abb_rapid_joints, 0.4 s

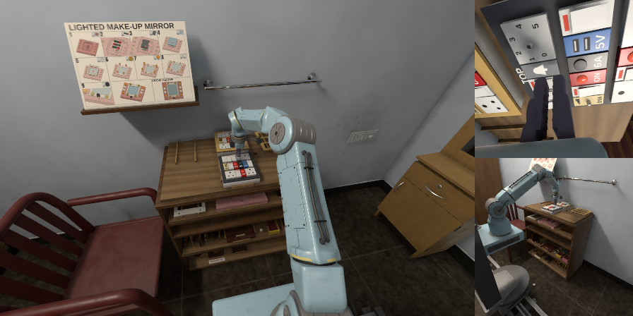R joints 11 53 29 66 -47 75 -94, 713 33 876, 5 0 -100, -100 -1 -5, 6. Torso joints 439. Base. Head -11 40. Camera 23 169 1437, 76 -14 -64, -19 -98 0
MoveAbsJ [11.0,53.3,28.8,66.2,-46.6,74.8,-93.7], vmax, fine, tool0;
g_MoveTo 6.5;
Set_torso [438.9];
Set_base [0.0,0.0,0.0];
Set_head [-10.7,39.8];

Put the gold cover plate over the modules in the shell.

MoveAbsJ [5.9,63.1,26.4,43.5,-49.1,82.4,-101.7], vmax, fine, tool0;
g_MoveTo 32.0;
Set_head [-10.8,39.8];
